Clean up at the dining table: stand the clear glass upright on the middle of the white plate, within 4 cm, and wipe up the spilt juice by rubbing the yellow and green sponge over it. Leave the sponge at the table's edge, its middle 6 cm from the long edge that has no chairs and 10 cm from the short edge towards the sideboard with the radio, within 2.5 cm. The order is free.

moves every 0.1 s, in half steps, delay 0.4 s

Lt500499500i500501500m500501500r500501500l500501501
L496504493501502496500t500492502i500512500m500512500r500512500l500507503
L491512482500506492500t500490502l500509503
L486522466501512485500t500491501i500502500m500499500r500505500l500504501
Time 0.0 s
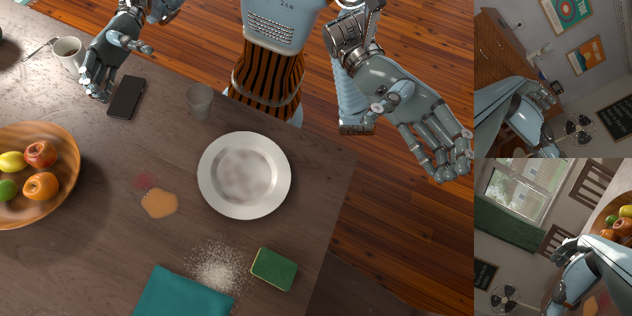C567 R446613344569484429431514429108t516523626i525655627m507655627r489656622l472656603e445667458 L564582289447485417416495554108t516477626i525345627m507345627r489344622l472344603e588654343

L481530455503516479500t500496501i500502500m500501500r500502500l500502499
L480538451503520477500t500499500m500502500e555510530
L478542452502522475500t500498499m500505500
R500498502 L480544460504522472500t500498500i500501500m500499500
L484546469504522472500t500495499i500502501m500500501
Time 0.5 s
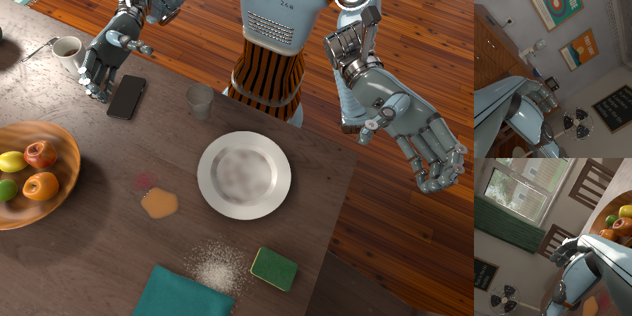C567 R446613343569484429431514429108t516523626i525655627m507655627r489656622l472656603e445667458 L561586283441491420420502560099t516467628i525353628m507352628r489354623l472352606e591657345

L485546479504522472500t500499500i500501500m500501500e563494532
L487546489504522472500t500498501i500503501m500503500e563488530
L486546495504522472500t500496502i500504501m500503500e561484528
L485544498504522472500t500495501i500504501m500503500e558478527
L483542496502522473500t500503498i500498499m500499500e552472520
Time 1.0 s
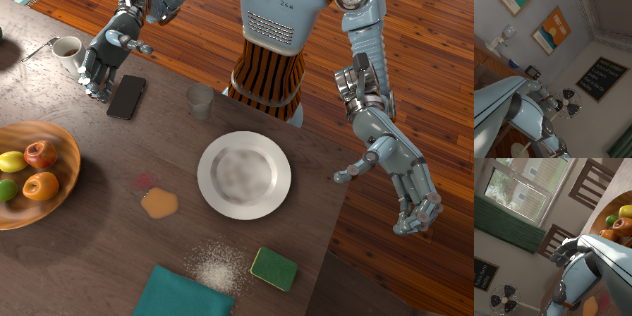C567 R446613344569484429431514429108t516523626i525655627m507655627r489656622l472656603e445667458 L554599272426510434436518575093t516465628i525357628m507355628r489356622l472353606e606658353

L482542492504522472500t500503498m500499500
L480544484503522470500t500503498i500496499
L479542482503522470500t500501499
L478544479504522472500
L477542475504522472500
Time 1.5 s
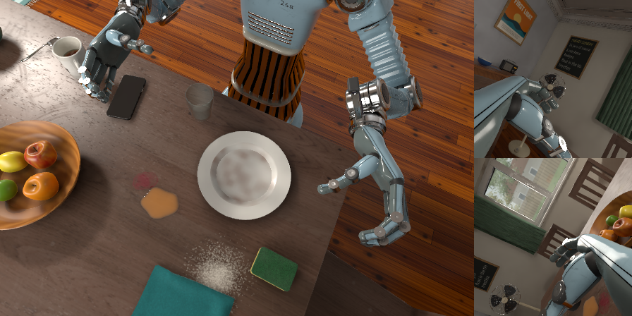C567 R446613344569484429431514429108t516523626i525655627m507655627r489656622l472656603e445667458 L549612271419532451459530586088t516463628i525360628m506357628r489356622l472353606e622653360

L477542473504520472500
L477542475504520472500e514434474
L477542473504522472500
L477542473504522472500
L477544473501522471500
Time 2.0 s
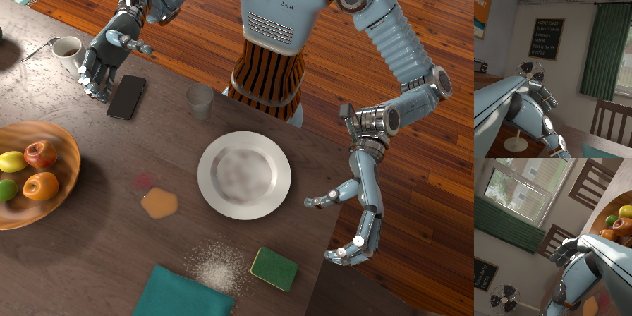C567 R446613344569484429431514429108t516523626i525655627m507655627r489656622l472656603e445667458 L543626266422555469487535593092t516465627i525357628m506357628r489356622l472353606e631641359

L477542473501522471500
L477542473504520472500
L477542473504520472500
L477540475502520473500
L480536476502518475500
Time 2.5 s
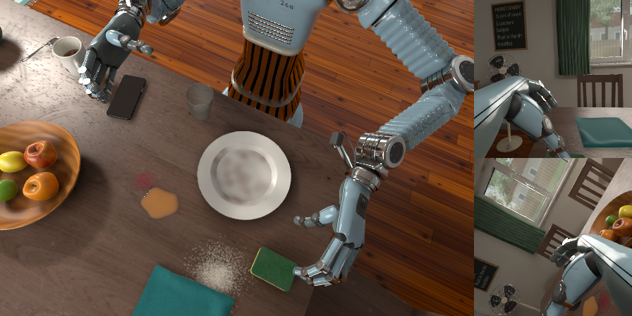C567 R446613344569484429431514429108t516523626i525655627m507655627r489656622l472656603e445667458 L537639259435574486516532593092t516466627i525357628m506357628r489356622l472353606e632624350

L483528481501514479500
L488518486501510485500
L494510491500506492500
hold
L500498500500500498500
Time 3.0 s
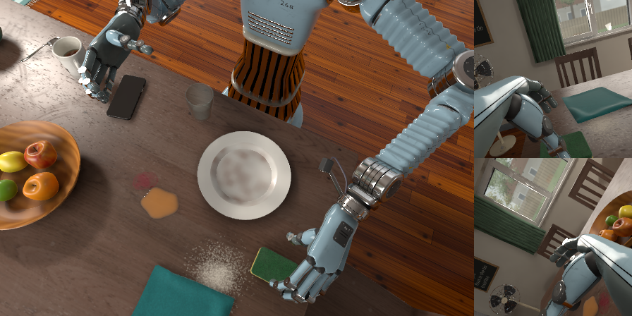C567 R446613344569484429430514429108t516523626i525655627m507655627r489656622l472656603e445667458 L531651253453588498540523589092t516466627i525357628m506357628r489356622l472353606e623610339

hold
hold
L499510496502500500500
L496526493506500499500
L494540493510500498500
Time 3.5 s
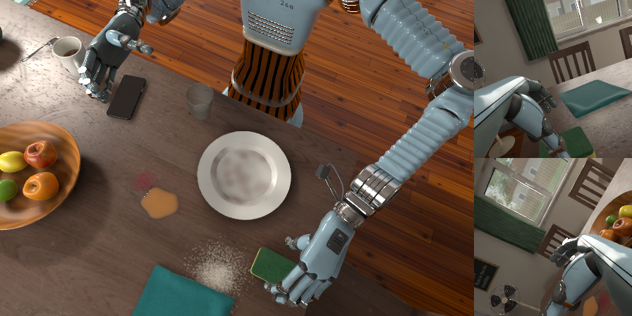C567 R446613344569484429431514429108t516523626i525655627m507655627r489656622l472656603e445667458 L530653252458591500545521587092t516466627i525357628m506357628r489356622l472353606e619607336

L495548495510498498500t500501500i500501500r500501500l500501500
L497544495510498498500t500497501i500505500m500504500r500505500l500506500
L499538496508500498500t500497501
L500524498504500499500t500497500i500505500m500504500r500505500l500505500
Li500503500m500504500r500503500
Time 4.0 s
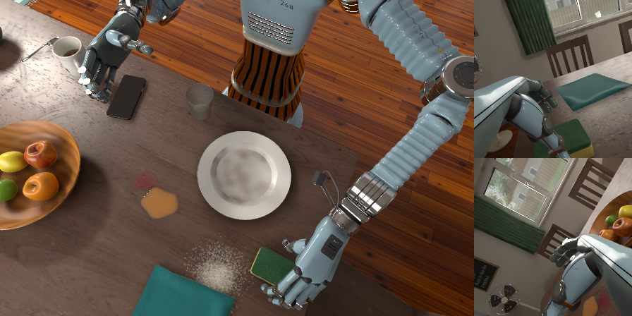C567 R446613344569484429431514429108t516523626i525655627m507655627r489656622l472656603e445667458 L529660251459591505545515588092t516466627i525357628m506357628r489356622l472353606e616609335

hold
Lt500496500
Lt500498500i500502500m500500499r500506500l500502500
Lt500489501i500512500m500511500r500512500l500512500
Lt500488501m500512500r500512500l500512500
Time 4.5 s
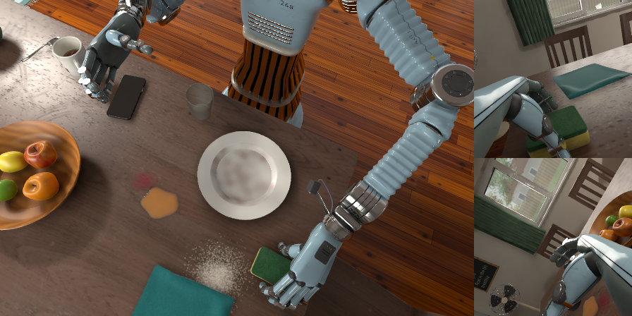C567 R446613344569484429431514429108t516523626i525655627m507655627r489656622l472656603e445667458 L529667250460591509545511589083t516463627i525363627m506363628r489362622l472361606e613613334

Lt500488500i500510500m500512500r500505500l500506500
Lt500501500i500499500m500497500
Lt500499500i500501500m500497499r500501500l500499500
Lt500497501i500503501m500498500
Li500503500m500501500
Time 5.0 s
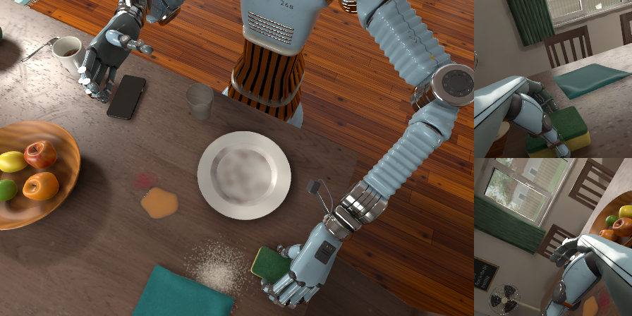C567 R446613344569484429431514429108t516523626i525655627m507655627r489656622l472656603e445667458 L529667250460591509545511589066t516454628i525372627m506372628r489372622l472372606e613613334

Lt500493500i500505500m500503500
Lm500503500r500502500
Li500505500m500503500
Lt500494500i499507500m500503500
Lm500504500r500502500
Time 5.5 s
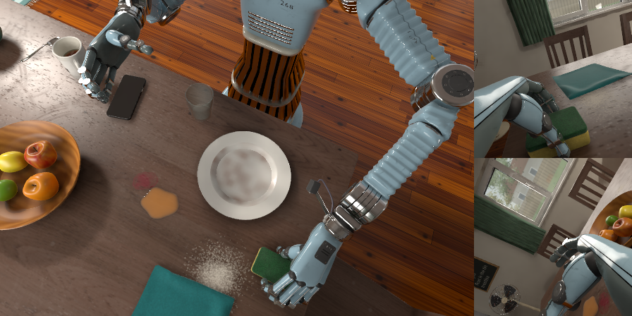C567 R446613344569484429431514429108t516523626i525655627m507655627r489656622l472656603e445667458 L529667250460591509545511589064t517452628i525372628m506370627r489373622l472371606e613613334

Li499507500r500502500
L495488503t500494501i500507500r500502500e500488498
L487472507500502500500m500503500r500502500e502480500
L470454513500506500500t500494500r500502500e497478497
L450448525500508500500
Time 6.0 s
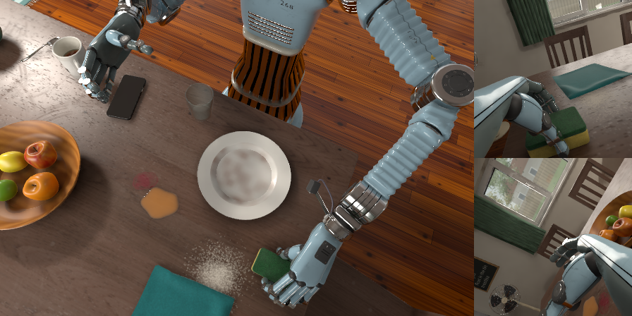C567 R446613344569484429431514429108t516523626i525655627m507655627r489656622l472656603e445667458 L529667250460591509545511589059t516449628i524374628m506374627r489374622l472371606e613613334

L432454533500510500500
L417470539500512500500i500507500m500502500r500502500
L409486541500510502500
L406494544499510502500t501495500i499507499m500503499r500502500
L406496544498510500500
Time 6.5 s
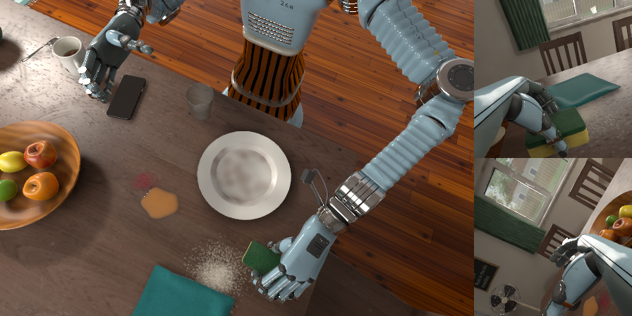C567 R446613344569484429431514429108t516523626i525655627m507655627r489656622l472656603e445667458 L520657254461591511549511587055t516447628i525376628m506376627r489376622l472371606e612608333

L408500545500510500500e448512482
L408500543500510502500t500494500i500506500m500502500r500501500e445512485
L408498543499510502500e441516486
L410500543498510500500r500501500
L410502543498510500500t501497500i500505500
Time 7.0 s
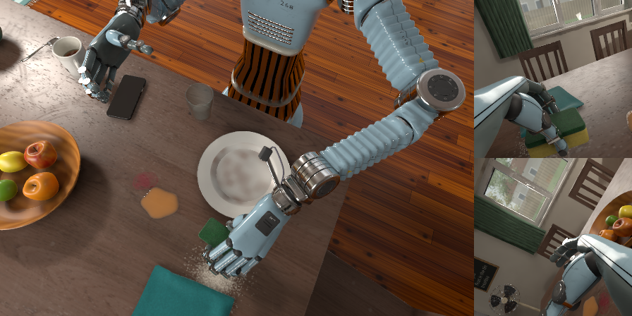C567 R446613344569484429431514429108t516523626i525655627m507655627r489656622l472656603e445667458 L495654266462591514557511581052t516446628i524378627m506378627r489378622l472371606e602611328

L417508539498508500500t501498500i500504500
L428522534498506500500t501499500i500503500
L445536526t501500500i499502500
L462544520500502502500m500500501
L476542512t500501500
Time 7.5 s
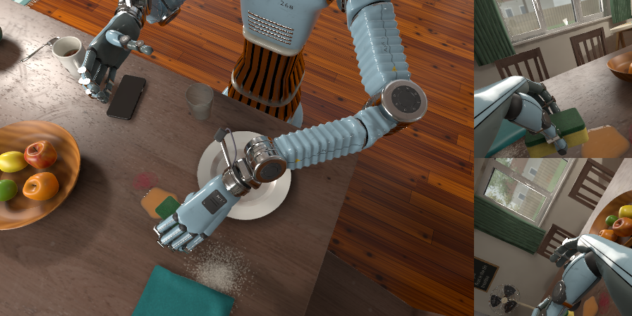C567 R446613344569484429431514429108t516523626i525655627m507655627r489656622l472656603e445667458 L468655280463591518565512575049t516444628i525379628m506379627r489378622l472371606e581616325

L485536508
L491524506t500499500
Lt500496499i500503499m500501499
L500500500i500504499r500501500
Lt500496500
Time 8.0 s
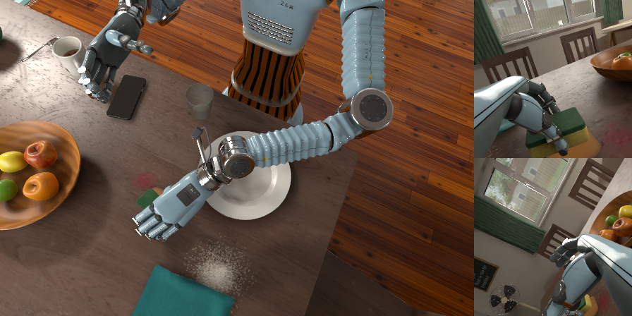C567 R446613344569484429431514429108t516523626i525655627m507655627r489656622l472656603e445667458 L458665284463591518566512574051t517446628i524379628m506379628r489379622l472371606e573623326

Lt500498500i500504500
L490500502t500499500i500503500e489494498
L475500506t499500500
R500500500 L469500518i500502500
L477500530
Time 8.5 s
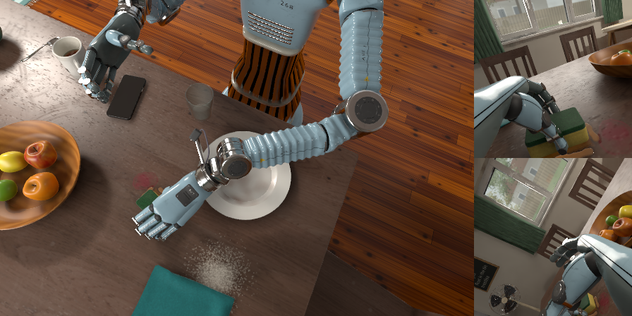C567 R446613344569484429431514429108t516523626i525655627m507655627r489656622l472656603e445667458 L457667285462591518566513574050t517445628i525378627m506379627r489379622l472371606e572626327

L493502537
L507502544t501500500
L523500542m500500501
L535500535
L544500518
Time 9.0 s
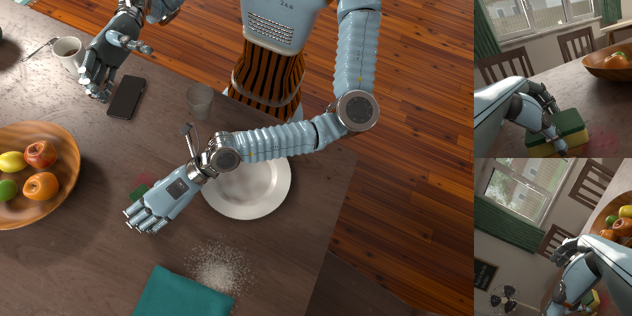C567 R446613344569484429431514429108t516523626i525655627m507655627r489656622l472656603e445667458 L452668290462591518566513574051t516446628i525379627m506379627r489379622l472371606e568626327

L546500503m500500499
L539500484e536482495
L529502466
L512502456
L494502450t499499500
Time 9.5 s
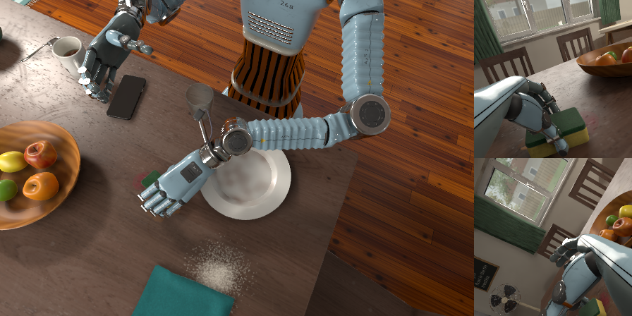C567 R446613344569484429431514429108t516523626i525655627m507655627r489656622l472656603e445667458 L460668298462591518566513574051t517446628i525379627m506379628r489379622l472371606e577631328

L474500453
L460500462
L452500479
L448500498
L456502521
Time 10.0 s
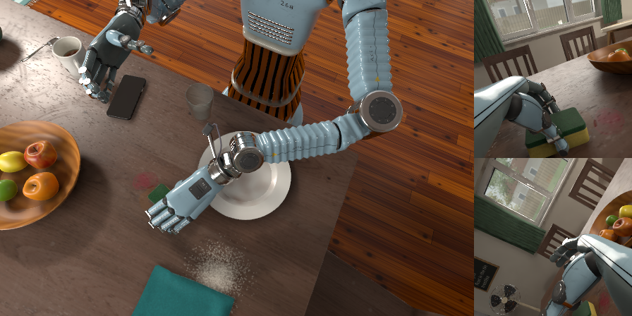C567 R446613344569484429431514429108t516523626i525655627m507655627r489656622l472656603e445667458 L463668287463591519566512574051t517447628i525379627m506379627r489379622l472371606e580626327

L470502538
L490500550
L509500555e523516503
L529500551
L545500540
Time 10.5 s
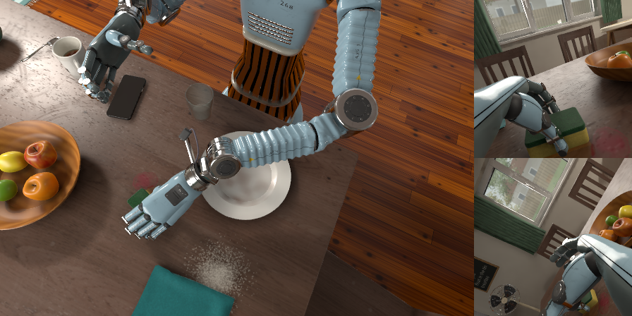C567 R446613344569484429431514429108t516523626i525655627m507655627r489656622l472656603e445667458 L450668288463591519567512574051t516446628i525379627m506379627r489379622l472371606e566626327

L553500522
L554502501
L545502481
L532502463
L517500451
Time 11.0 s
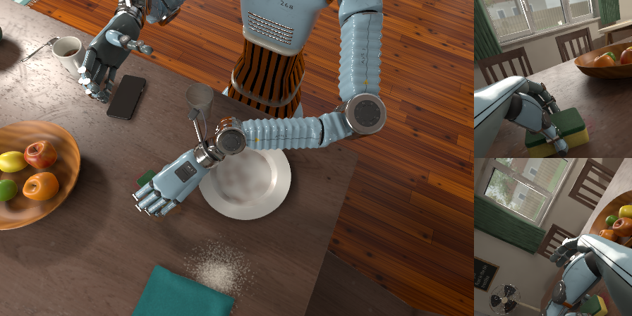C567 R446613344569484429431514429108t516523626i525655627m507655627r489656622l472656603e445667458 L457668299462591518566513574051t516446628i525379627m506379627r489379622l472371606e574630328

L501496446
L500480451
L510458458e499454488
L532444463
L551446471
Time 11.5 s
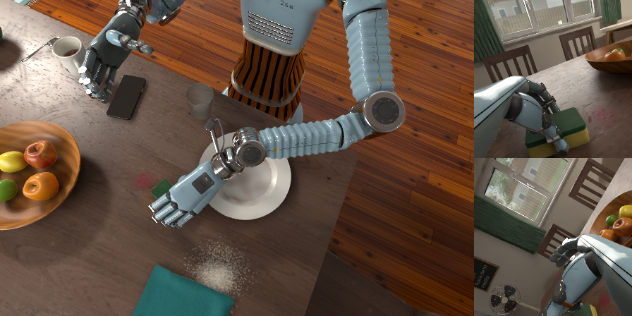C567 R446613344569484429431514429108t516523626i525655627m507655627r489656622l472656603e445667458 L465668290463591518566512574051t517446628i525379627m506379627r489379622l472371606e582627327

L559460481
L557472488
L540486496
L516494500
Lt500498500
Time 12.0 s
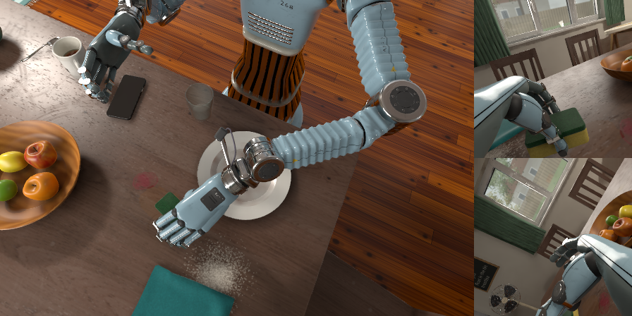C567 R446613343569484429431514429108t516523626i525655627m507655627r489656622l472656603e445667458 L475655279462591518566513574052t516446628i525379627m506379627r489379622l472371606e588614325

hold
L500500500
hold
R502500501t500505500i500495500m500495500r500495500l500497502 L505500503
R505504503498496507500 L517498510
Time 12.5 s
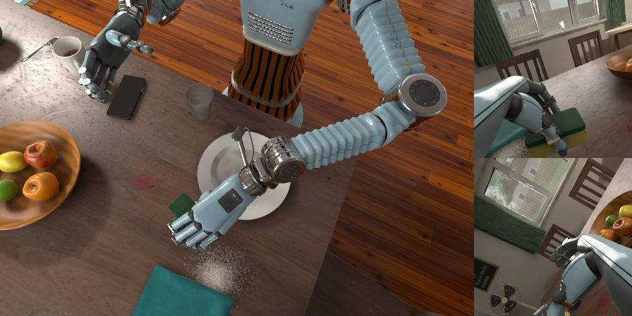C567 R446613344569484429431514429108t516523626i525655627m507655627r489656622l472656603e445667458 L480654278462591518566513574052t516446628i525379627m506379627r489379622l472371606e593612326

R509508504498492515500t500505500i500495500m500495500r500495500l500497502 L535498518498500500500
R514510507497488521500i500499500m500499500 L555498530496502501500
R516512508494486526500t500504501i500497501m500498500 L572498540
R519516510493484529500t500501500i500499500m500499500 L586498547498502500500e587474536
R519516510493482531500 L593498551496504501500
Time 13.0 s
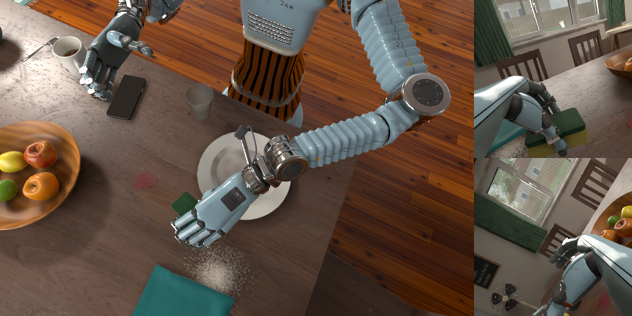C567 R447614344571486431432510428107t516527626i525651627m507651627r489651622l472653605e445667459 L482654280462591518566513574051t516446628i525379627m506379627r489379622l472371606e594612326

R519516510493482531500i500501499 L595498553
R521516509493482531500t500499500i500501500 L597500552498504500500
R523516509495482530500 L597500552496504501500
R518514508495484528500 L590500550
R512510507495488522500 L567500539500502500500
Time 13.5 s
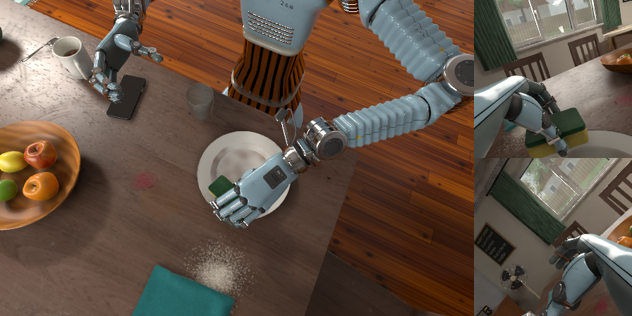C567 R452619346582503443444489418103t516530627i525648628m506649627r489650622l472652606e436655471 L504653291461591515567517572051t516446628i525379627m506379627r489379622l472371606e616608334

R507506504498492515500 L544500526500502500500
R507506502498494511500 L534500521500502500500
R507504504498494511500 L533500519
R509504504498494511500 L536500520
R509504504498494511500 L531500519498502500500
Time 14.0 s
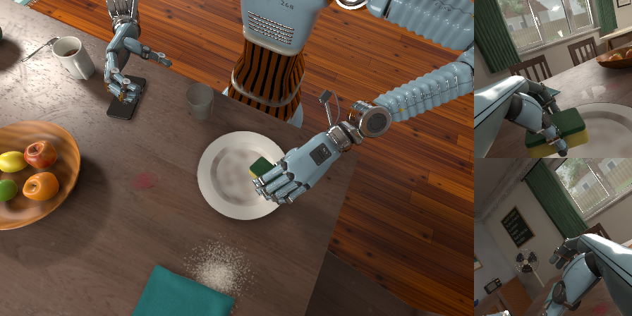C567 R457624349586521454460472412104t516529627i525649628m506649627r489650622l472652606e420618475 L527652302461591512568520570051t516446628i525379627m506379627r489379622l472371606e635596351

R505502503498494509500 L527502516
R505502503499496506500 L524502513
R505504503499496506500 L519500512
R505504503499496506500 L517498512
R504502501499496506500 L519500512500502500500
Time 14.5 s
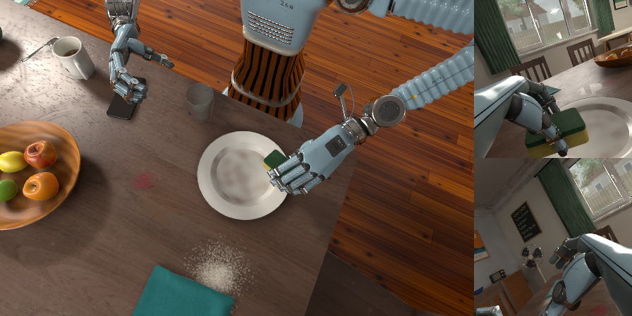C567 R459625350586529459468467411104t516529627i525649628m506649627r489650622l472652606e418611473 L535652307461591511569521569051t516446628i525379627m506379627r489379622l472371606e640590359

R504502501498496507500 L521500511
R505502503498496507500 L521498511
R505502503499498506500 L519500512
R505504503499498506500 L519500512498500500500
R511508503497492513500 L540500521
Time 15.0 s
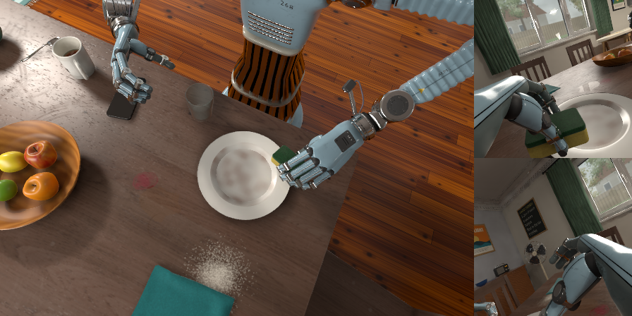C567 R461627351586534462474465410104t516529627i525649628m506649627r489650622l472652606e418607471 L541652310461591512570521569051t516446628i525379627m506379627r489379622l472371606e643588365

R518512506496486524500 L569500537498502500500e537502573
R523512511493484529500 L583510544500502498500e537506584
R523514511493482531500 L577526539505504497500e527508568
R523516509495482530500 L559542529513504495500e513512536
R523516509493482531500 L540556519517502494500e504512507
